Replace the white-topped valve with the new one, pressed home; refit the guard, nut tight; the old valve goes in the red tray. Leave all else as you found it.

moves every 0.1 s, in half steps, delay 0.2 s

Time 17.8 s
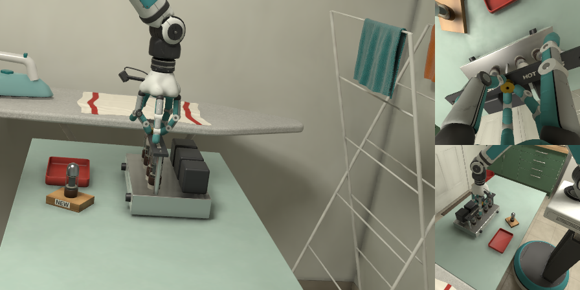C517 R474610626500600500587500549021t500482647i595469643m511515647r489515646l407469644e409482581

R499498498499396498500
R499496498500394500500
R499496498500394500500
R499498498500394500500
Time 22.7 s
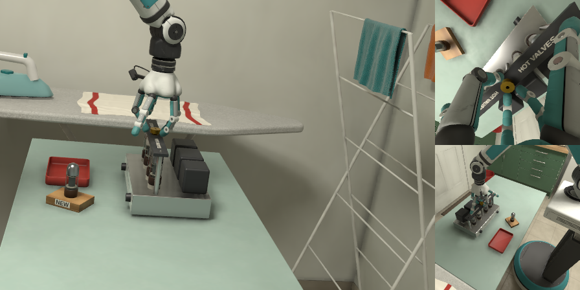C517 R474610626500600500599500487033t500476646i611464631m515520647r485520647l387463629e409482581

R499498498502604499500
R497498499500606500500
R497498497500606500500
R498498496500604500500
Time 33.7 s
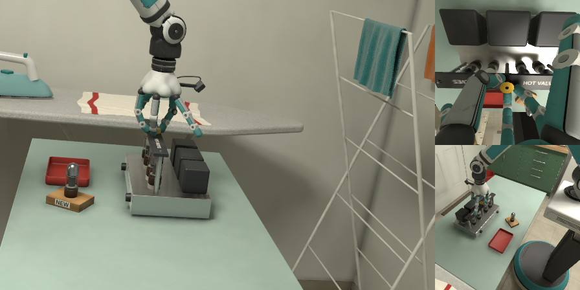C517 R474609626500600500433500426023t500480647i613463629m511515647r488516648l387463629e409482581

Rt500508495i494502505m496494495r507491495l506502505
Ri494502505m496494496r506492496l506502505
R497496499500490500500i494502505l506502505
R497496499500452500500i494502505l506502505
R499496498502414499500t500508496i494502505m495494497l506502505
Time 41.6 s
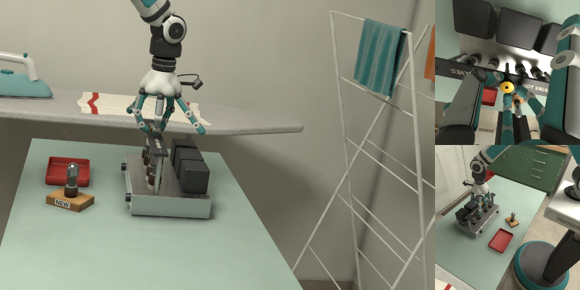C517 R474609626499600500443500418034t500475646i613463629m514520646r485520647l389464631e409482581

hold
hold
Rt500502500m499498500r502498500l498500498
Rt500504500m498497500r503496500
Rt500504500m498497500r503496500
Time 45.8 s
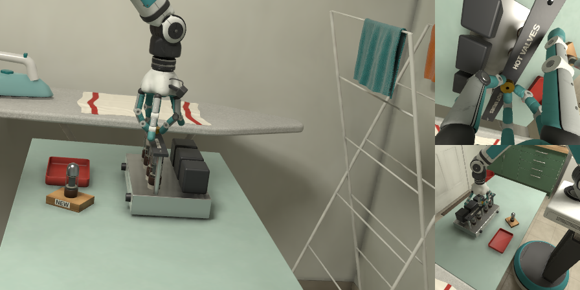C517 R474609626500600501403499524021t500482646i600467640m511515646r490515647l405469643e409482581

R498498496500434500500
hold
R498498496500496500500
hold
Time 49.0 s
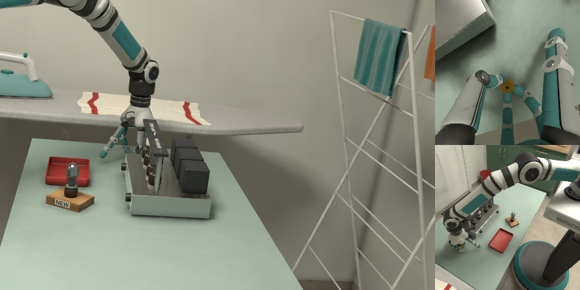C517 R457649687500600500467500594021t500481646i600467640m511515646r490514646l405470644e408529618

hold
hold
Rt500505498m497497498r504495497l496498497
R498498496t500502499m499499499r502498499l498499499
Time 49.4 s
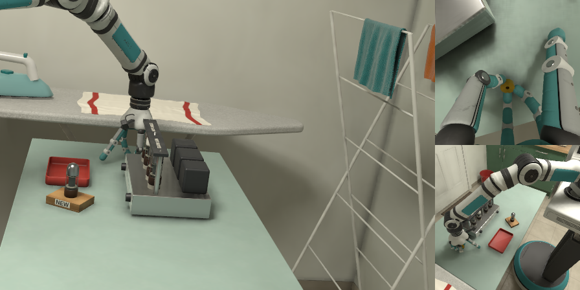C517 R457650688500600500467500594021t500481646i600467640m511515646r490515647l405470644e409530618

Rt500499500m500501500r500501500l499500500
hold
Rt500499500m500501500r499501500
Rt500499500m500501500
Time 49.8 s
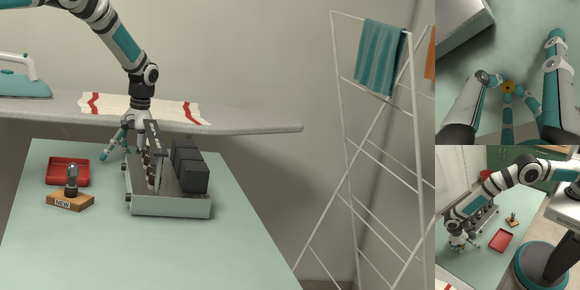C517 R457650687500600500467500594023t500480646i600467640m512516646r489515647l405469643e409530618

Rt500497500i502499498m502502500r498503500l497499498
Rt500496500m503504500r497504500
Ri504499497m502503500r497504500l495498497
Rt500498500i508498494l490497493
Ri508498494l489496491
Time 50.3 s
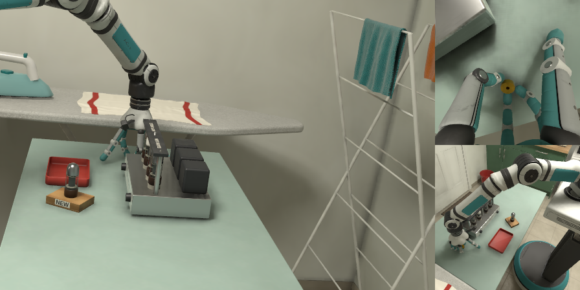C517 R457650687500600500467500594031t500477646i598468641m514519646r487519647l403469642e409530618

R497488499t500499500i511497491l492497494
R497476499l496498497
R499458498l496499497
R499446498i506498494l496499496
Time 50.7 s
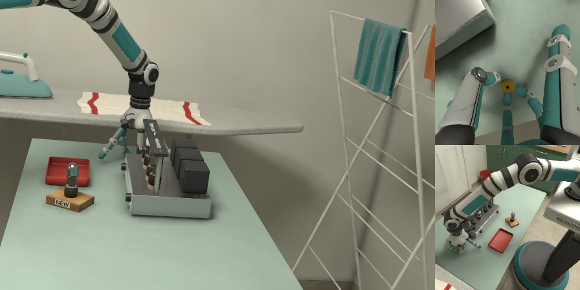C517 R457649688500600500467500594034t500475646i606466636m514520646r485521647l393465635e409530618

R498442496i504499496l496499496
R498444496i504499496l496499496
R499454498
R499468498
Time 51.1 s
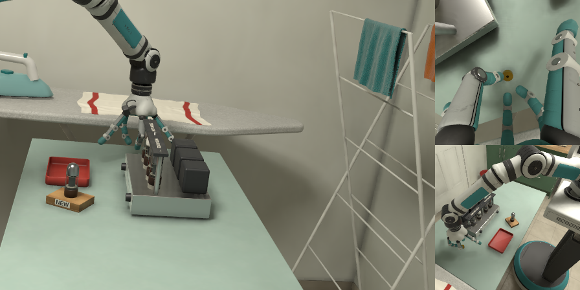C517 R457638687500600500467500594034t500475646i609465633m514520646r485521647l389464631e408522617

R497482499
hold
hold
R498498496
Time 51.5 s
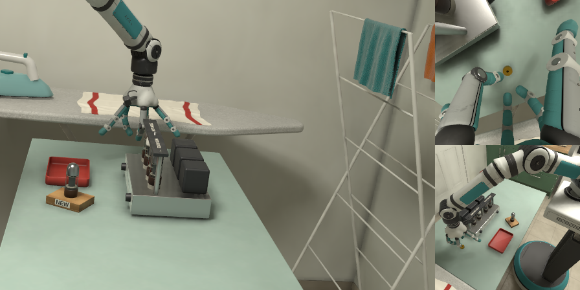C517 R457633688500600500467500594034t500475646i609465633m514520646r485521647l387464629e407518615

Rm501500501
Rt500492503m505507503r495506502
Rt500472506m517523506r484522505
Rt500451504i503499498m527538503r473538503
Rt500451498m530541498r469543498
Rt500464494i503498496m523532494r476532494
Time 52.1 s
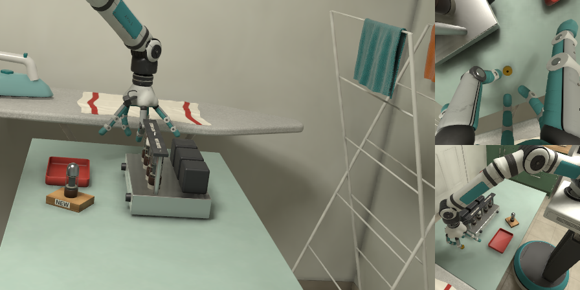C517 R457633687500600500467500594054t500464650i609465633m521528650r480528650l387464629e407518615

Rt500481495i502499498r487518495
Ri502499498
hold
hold
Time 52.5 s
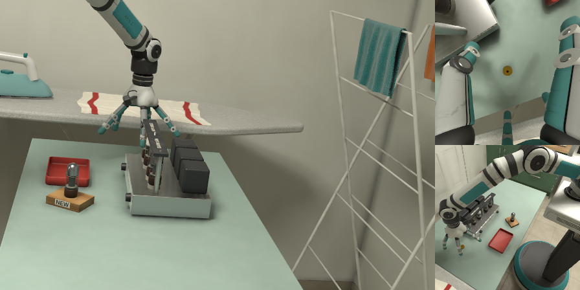C517 R457633687500600500467500594158t500412647i612464630m551570648r449570648l387464629e407518615

R499486498t500505500m499499500r501499500
R499472498t500508500m497496500r503496500
R498454496t500511500m495493500r505493500
R497442497500502500500t500510500m494492500r506492500
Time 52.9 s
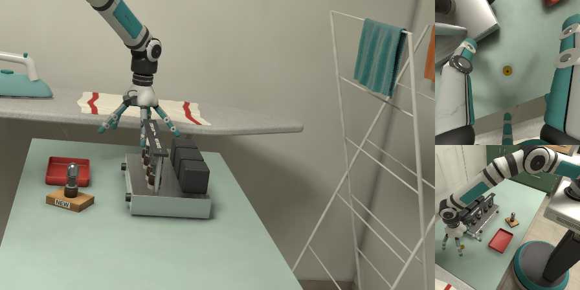C517 R457632687500600500467500594158t500411647i613463629m552572647r447573647l387464629e407517615

R497424499500504500500t500508500m494492500r506492500
R498414496500510500500t500506500m494492500r506492500
R499410494500522500500t500504500m494491500r506492500
R501412488500534500500t500505500m494491500r506492500
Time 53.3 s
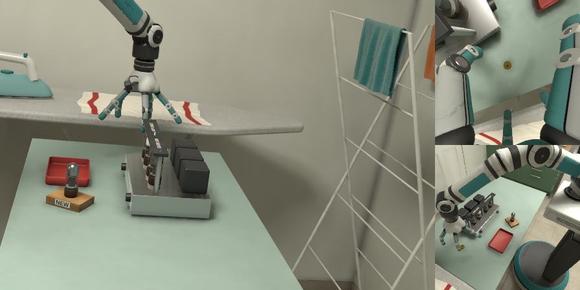C517 R457620687500600500468500595138t500424647i613463629m545563647r454563647l387464629e405510613

R505418478500544500500t500506500m494491500r506492500
R509428463500552500500t500507500m493491500r506491500
R514438448498556501500t500507500m493491500r506491500
R518444433498558501500t500507500m493491500r506491500
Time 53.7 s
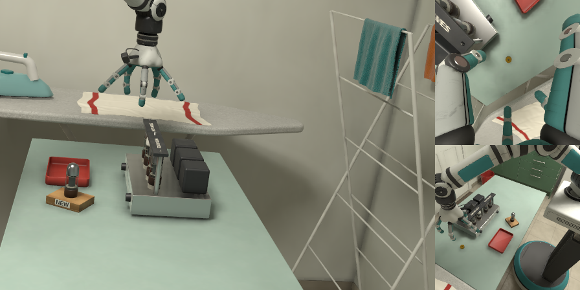C517 R458602685500600500492500600117t500431647i613463629m538552647r462553647l387464629e403500608

R522452422500560500500t500508500m493491500r506491500
R523460419500562500500t500508499m493490498r507491499
R522466418500562500500t500508499m493490494r507491496
R524470417500562500500t500508499m493490490r507491492
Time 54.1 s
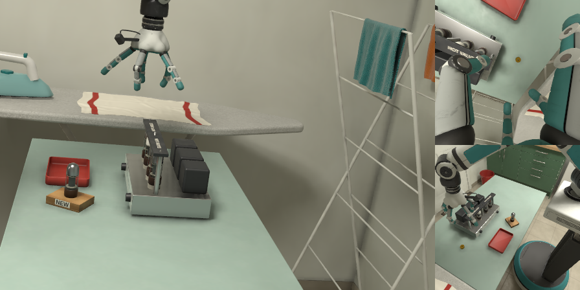C517 R462590672500600500535500594093t500440647i613463629m530541647r469543647l387464629e401488598

R525474414498562501500t500510500m497495494r505493493
R524480412498562501500t500511497m498496494r503495494
R524490412500560500500t500511493m498498496r503496494
R525498414500558500500t500509493
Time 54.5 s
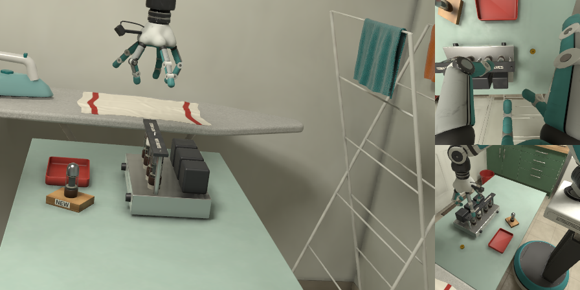C517 R467584654500600500574500567067t500451646i613463629m521529638r477531640l387464629e400480588

R523512419500550500500t500505495
R520524427500538500500t500504494
R515528441498524501500t500503497m500499499r501499499
R511530456498512501500t500502501i497501502m498497499r502497499l503500502
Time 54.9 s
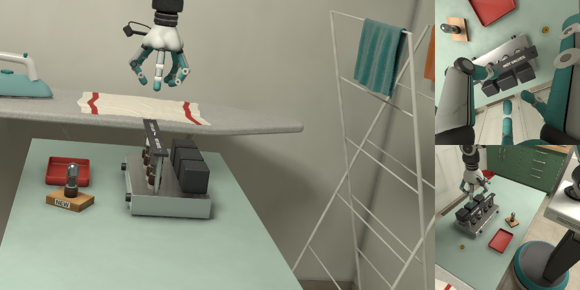C517 R472584636500600501595500530053t500463639i613463629m519527634r480527634l387464629e400475579

R506538475499506498500t500501500i500500501m501500500r499500500l500499500
R502546490t500500499r499501501
R498552496t500500498m501501501l499500499
R497554497r500501500
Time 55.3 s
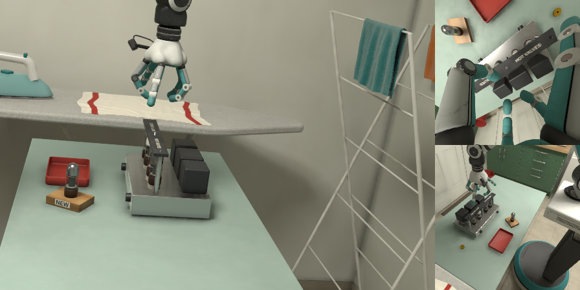C517 R475591626500600500598500518049t500466637i611464630m519526634r481526634l388464630e403476577

R497542497t500500499
R497528497
R497512499
R499502498
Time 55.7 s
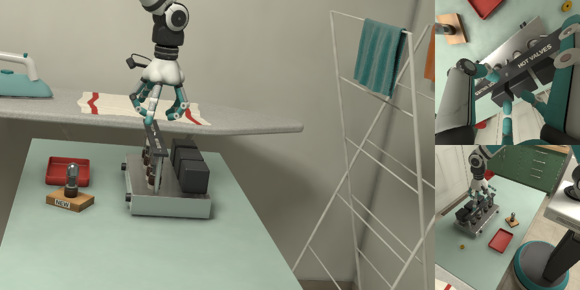C517 R475603626500600500598500518051t500467635i612463629m520527635r481527634l388464629e407480580

hold
hold
R497512499
R497528499
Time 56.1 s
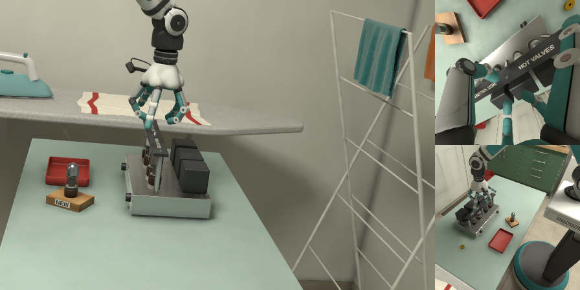C517 R475605626500600500598500518051t500467634i612463629m520527635r481527634l388464629e407480580

R499540498
R498542496501500502500
R498534496
R498522496
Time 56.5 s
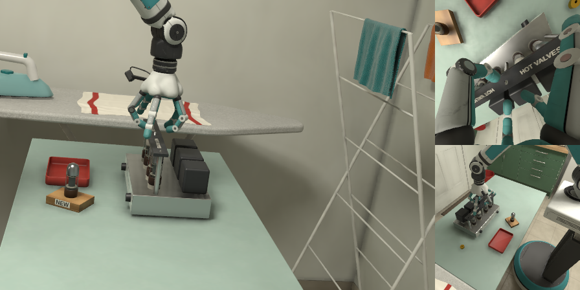C517 R475611626500600500598500518051t500467634i612463629m520527635r481527634l388464629e410483582

R497508499
hold
hold
hold
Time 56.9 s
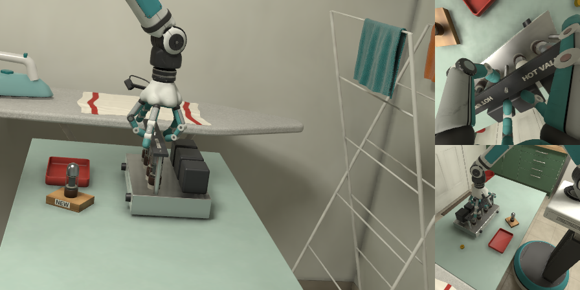C517 R475616626499600500598501518051t500467634i612463629m520527635r481527634l388464629e412486583

Rt500504498m498498498r502497498
Rt500505498m497497498r503496498
Rm497497498r503496499
Rm498497499r503496500
Rt500501500m497496500r503496500
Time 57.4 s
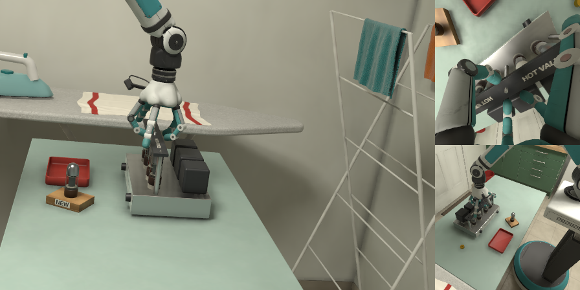C517 R475616626499600500598501518044t500470633i612463629m518525633r483524633l388464629e412485583

Rm497496500r503496500
Rt500502500m497496500r503496500
Rt500501500m497496500r499500500
Rt500502499m500499499r501498499
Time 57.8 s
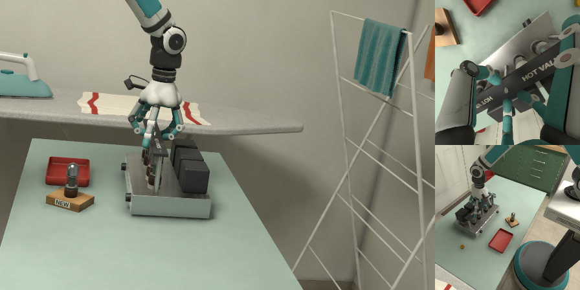C517 R475616626499600500598501518036t500471633i612463629m515520633r486520633l388464629e412485583

Rt500505497i497501503m498497497r502496497l502500502
Rt500508495i494502505m497494495r505494495l504501504
Rt500509495i494502505m496493495r505493495l506502505
Ri494502505l506502505
Ri494502505r503492496l506502505
Ri494502504l506502505
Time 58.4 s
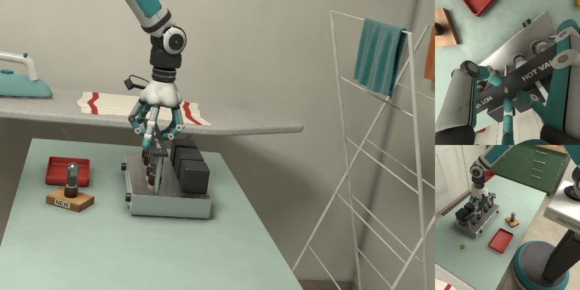C517 R475616626499600500598501518035t500472632i608465633m514520632r487520632l391464632e412485583

Ri494502504l506502504
Ri494502504l506502504
Ri504499497l497499498
Ri504499497l496499497
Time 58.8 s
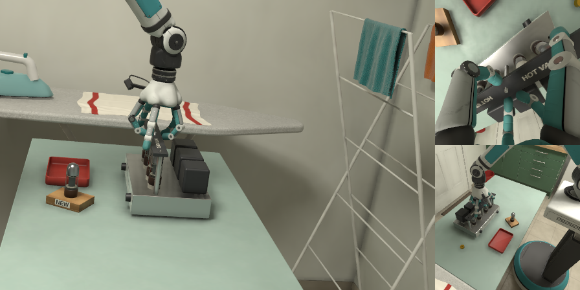C517 R475616626499600500598501518035t500473632i600467639m513520632r487520633l398467638e412485583

hold
Ri504499497l497499498
Ri504498496l497499497
Ri504498496
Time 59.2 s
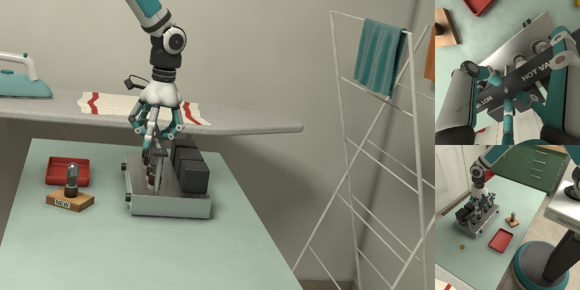C517 R475616626499600500598501518035t500473632i603467637m513520632r487520633l397466637e412485583

Ri504498496l498499498
hold
hold
hold
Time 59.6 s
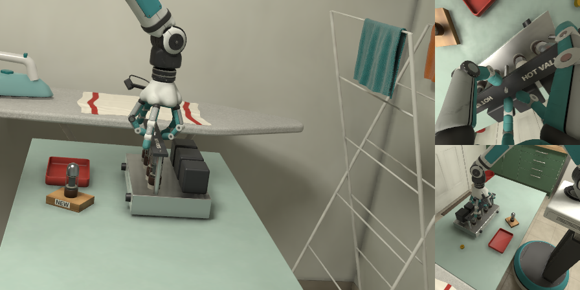C517 R475616626499600500598501518035t500473632i607465633m513520632r487520633l394465634e412485583

R498490496
R498480496
R499474498
R499472498
R499468494
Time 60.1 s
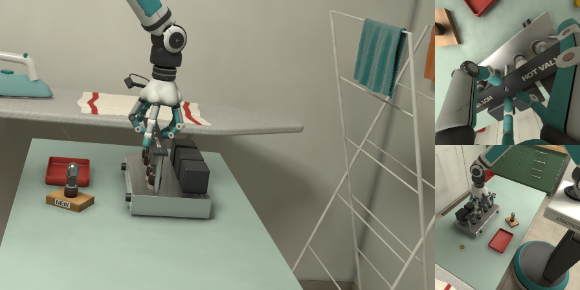C517 R475614626499600500598501518034t500473632i609464632m513520632r487520633l393465633e411485582

R499466483500498500500
R499470463500496500500
R500476441500496500500
R501476420500492500500
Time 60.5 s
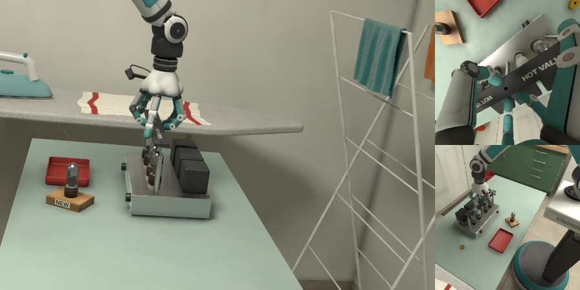C517 R475608625500600500598500519034t500473632i609464632m513520632r487520633l393465633e409482580

R500476408500486500500
R499478402500482500500
R500484399500482500500
R502494398498482501500
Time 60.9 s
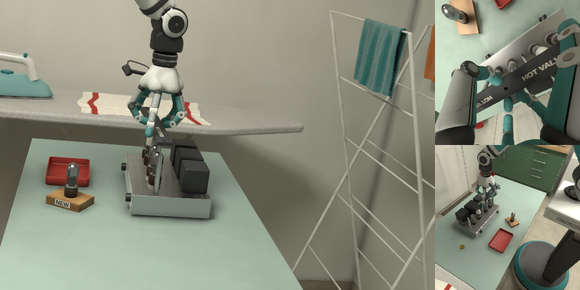C517 R475603609500600501597500525034t500473632i609464632m513520632r487520633l393465633e406476572

R501508401497480499500
R501526405499480498500
R500544412500482500500
R500564423498482501500
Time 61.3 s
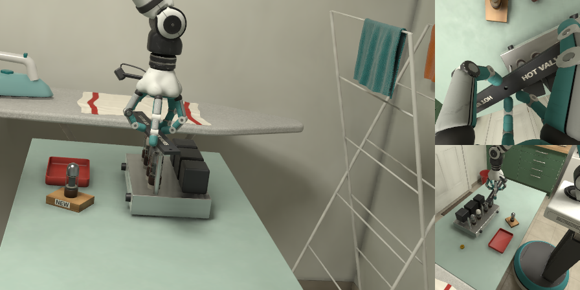C517 R475602588500600500592500539034t500472633i609464632m513520632r487520633l393465633e404472562

R500576436498480501500
R498584446500480500500
R498586452499482498500
R499588459499484498500
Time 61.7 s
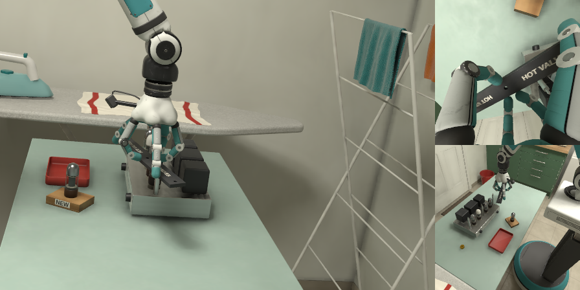C517 R476616571499600500585501552034t500472633i609464632m512520632r488520633l393465633e411476558

R500590465499484498500
R498586477500488500500
R497578488500494500500
R498562496
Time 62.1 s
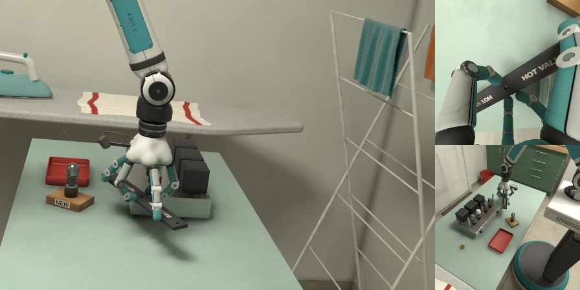C517 R476636562499600500578500563034t500472633i609464632m512520632r488520633l393465633e423486555

R497544499
R499526498
R497514497
R497510499
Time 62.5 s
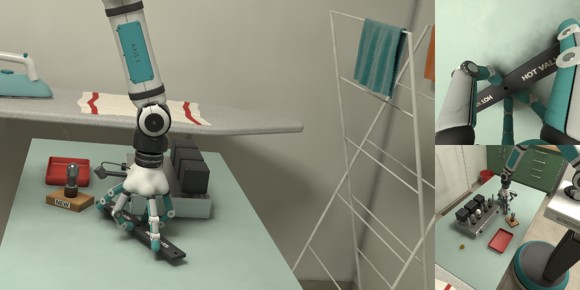C517 R475650561499600500576501565034t500472633i609464632m512520632r488520633l393465633e431496556

R499510498
hold
R499500498
hold
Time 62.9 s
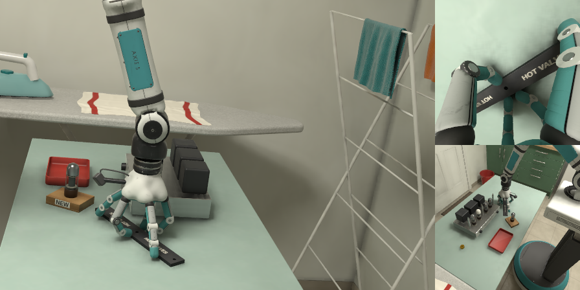C517 R475653561499600500576501565034t500472632i609464632m512520632r488520633l393465633e433498556

hold
Rt500504498i502500499m499496498r501496498l498500499
Rt500500501i499500500m500499500r500499500l500499500
Rt500499500i499500500m500501500r500501500l501500500
Rm501501500r499501500
Rt500498500m501502500
